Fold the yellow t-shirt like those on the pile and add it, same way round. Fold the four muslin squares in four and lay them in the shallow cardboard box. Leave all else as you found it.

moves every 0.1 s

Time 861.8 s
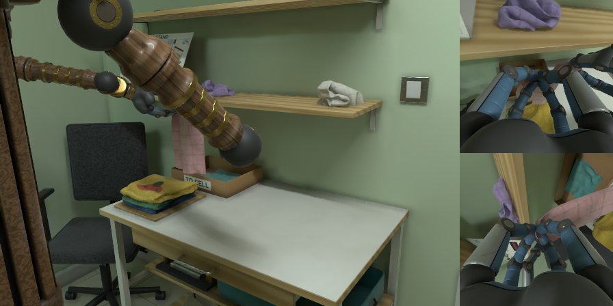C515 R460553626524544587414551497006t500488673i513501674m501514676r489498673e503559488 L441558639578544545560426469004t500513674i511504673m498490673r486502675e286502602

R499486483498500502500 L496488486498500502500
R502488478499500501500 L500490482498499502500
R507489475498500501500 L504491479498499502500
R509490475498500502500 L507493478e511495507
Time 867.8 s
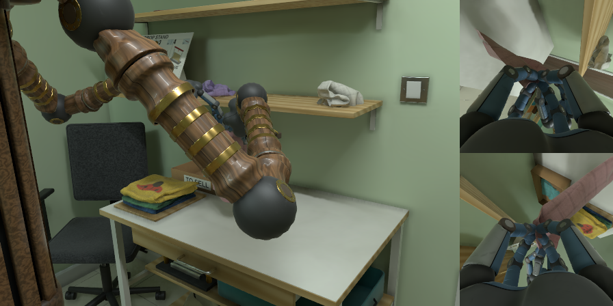C515 R507566568491546588401509485006t500488674i513501674m501514676r490498673e512565406 L486562575572568511533452582004t500513674i511504673m498489673r486501675e342549598

R504505495500499503500 L503501493489493500500
R504504495500499504500 L503501493489493501500m502522485
R504505495500499504500 L503500493490494501500
R504505495500499504500 L503500493490494501500
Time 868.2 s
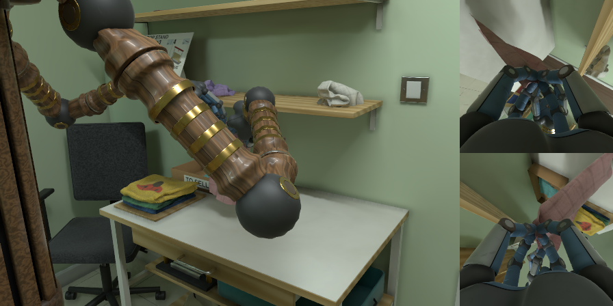C515 R508568566487546588401504484006t500488674i513501674m501514676r490498673e512563404 L488562572571570507525466591004t500513674i511504673m498489673r486501675e346553596

R504505495501499504500 L503500493489493501500
R503505495501499504500 L503501493489493501500
R503505496500499503500 L502501493490493500500
R503504496500499503500 L502501493490494500500
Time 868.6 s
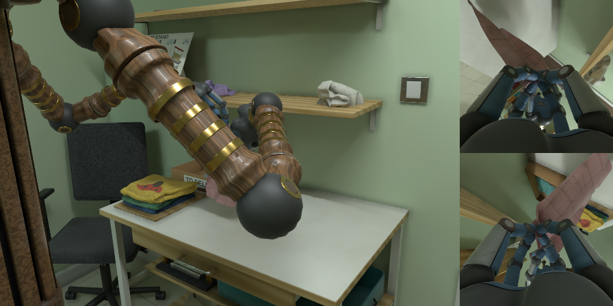C515 R510570565483544588402498482006t500488674i513501674m501514675r490498673e513562401 L490563569570572503516481597004t500513674i511504673m498489673r487501675e350557592

R502504496500499504500 L502500494490494501500
R502504496500499504500 L502500494490493501500
R503504497500499503500 L502501494489493501500
R502504497500499504500 L502500495490494501500
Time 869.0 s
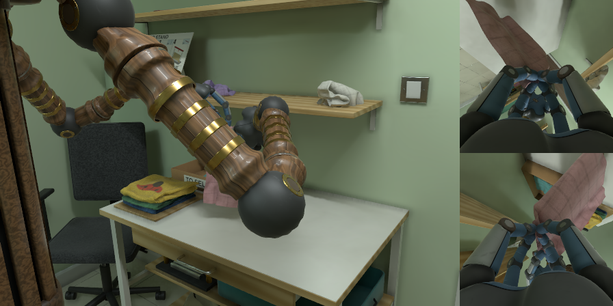C515 R511572563480543588402493481006t500488674i513501674m501514675r490498673e513560399 L492564566568573498506497600004t500513674i511504673m498489673r487501675e353560589

R501504497500499504500 L502500494490494500500
R501504497500499503500 L501500494490494500500
R500504497500499503500 L501501495490494501500
R500504498500499504500 L501501495490494501500
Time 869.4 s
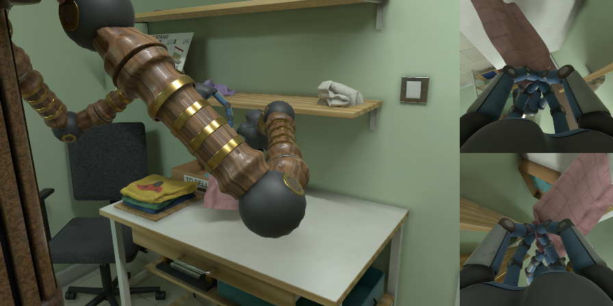C515 R512574562476542587403487479006t500488674i513501674m501514675r490498673e513560398 L493565564568573492497513599004t500513674i511504673m497489673r487501675e355563585

R500503498500499503500 L501500496491494501500
R499503499500499502500 L500500496493495501500
R499502499500499502500 L500500497495496500500
L499500498496497500500
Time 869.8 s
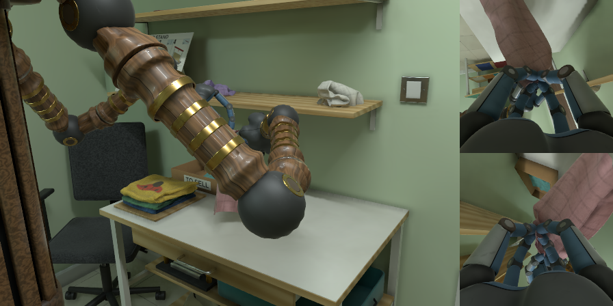C515 R513576562472541587404483478006t500488674i513501674m501514675r490498673e513560398 L494565562568572489489524596004t500513674i511504673m497489673r487502675e357566583

hold
R498500500500500500500
hold
L499499500
